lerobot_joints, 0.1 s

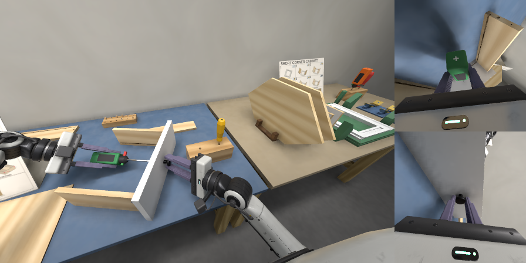R joints -7 15 -23 128 -154 38 94, 473 -20 71, 76 61 -20, 33 -10 94, 29. L joints 66 48 -68 67 -53 73 -119, 558 181 60, 3 -81 -59, 80 -33 50, 42. Torso joints 289. Base. Camera 152 -26 469, 73 -23 -64, -30 -95 0
{"right_j1.pos": -6.9, "right_j2.pos": 15.3, "right_j3.pos": -22.6, "right_j4.pos": 128.3, "right_j5.pos": -153.8, "right_j6.pos": 37.7, "right_j7.pos": 93.8, "right_grip.pos": 23, "left_j1.pos": 66.4, "left_j2.pos": 47.6, "left_j3.pos": -68.4, "left_j4.pos": 66.9, "left_j5.pos": -52.6, "left_j6.pos": 73.0, "left_j7.pos": -119.2, "left_grip.pos": 33, "t1.pos": 289.2, "forward.pos": 0.0, "left.pos": 0.0, "turn_left.pos": 0.0}

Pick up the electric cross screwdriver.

{"right_j1.pos": -6.9, "right_j2.pos": 15.3, "right_j3.pos": -22.6, "right_j4.pos": 128.3, "right_j5.pos": -153.7, "right_j6.pos": 37.7, "right_j7.pos": 93.7, "right_grip.pos": 0, "left_j1.pos": 66.5, "left_j2.pos": 47.6, "left_j3.pos": -68.3, "left_j4.pos": 67.0, "left_j5.pos": -52.6, "left_j6.pos": 73.1, "left_j7.pos": -119.1, "left_grip.pos": 25, "t1.pos": 289.3, "forward.pos": 0.0, "left.pos": 0.0, "turn_left.pos": 0.0}
